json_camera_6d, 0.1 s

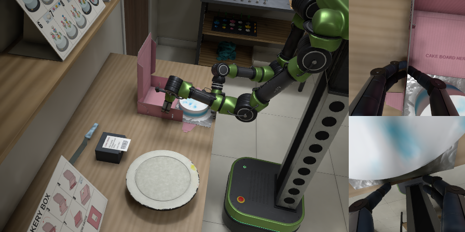R 231 -25 1823, 10 76 65, 39 -63 67, 65, tips 0 -42 146, 12 40 147, -12 40 147. L -44 -34 1742, -26 68 69, 23 -65 73, 0, tips 0 7 144, 12 -6 146, -12 -6 146. Base. Camera 1221, 5 -74 -68
{"right": {"position": [0.231, -0.025, 1.823], "rotation": [-0.915, -0.187, 0.356, 0.391, -0.628, 0.674], "gripper": 0.065, "thumb": [0.000, -0.042, 0.146], "index": [0.012, 0.040, 0.147], "middle": [-0.012, 0.040, 0.147]}, "left": {"position": [-0.044, -0.034, 1.742], "rotation": [-0.938, -0.346, -0.013, 0.229, -0.648, 0.726], "gripper": 0.000, "thumb": [0.000, 0.007, 0.144], "index": [0.012, -0.006, 0.146], "middle": [-0.012, -0.006, 0.146]}, "base": [0.000, 0.000, 0.000]}

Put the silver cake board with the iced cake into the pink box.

{"right": {"position": [0.221, -0.027, 1.826], "rotation": [-0.915, -0.186, 0.357, 0.391, -0.628, 0.673], "gripper": 0.065, "thumb": [0.000, -0.042, 0.146], "index": [0.012, 0.041, 0.147], "middle": [-0.012, 0.041, 0.147]}, "left": {"position": [-0.043, -0.031, 1.745], "rotation": [-0.940, -0.342, -0.007, 0.231, -0.648, 0.726], "gripper": 0.000, "thumb": [0.000, -0.012, 0.134], "index": [0.012, 0.012, 0.137], "middle": [-0.012, 0.009, 0.139]}, "base": [0.000, 0.000, 0.000]}
